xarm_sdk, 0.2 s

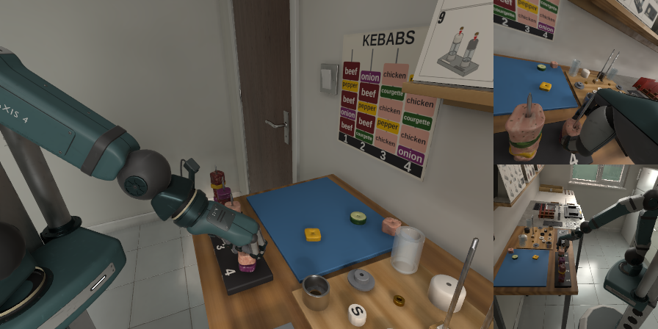R 463 225 54, -1 33 -94, 100 2 0, 17, tips 15 23 124, 15 68 125, 6 44 67. Base. Camera 654 -104 406, -42 81 -41, 90 43 -9
arm.set_servo_cartesian([463.4, 224.6, 54.1, -179.9, -19.5, 91.3])
arm.set_gripper_position(153)
arm.move_thumb(15.1, 23.4, 123.8)
arm.move_index(15.4, 67.6, 125.2)
arm.move_middle(6.1, 43.8, 67.0)
base.move(0.0, 0.0, 0.0)

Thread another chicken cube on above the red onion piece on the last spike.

arm.set_servo_cartesian([462.7, 224.5, 50.2, -179.9, -19.4, 91.4])
arm.set_gripper_position(20)
arm.move_thumb(15.2, 27.1, 123.1)
arm.move_index(15.8, 63.3, 124.3)
arm.move_middle(6.0, 43.9, 67.2)
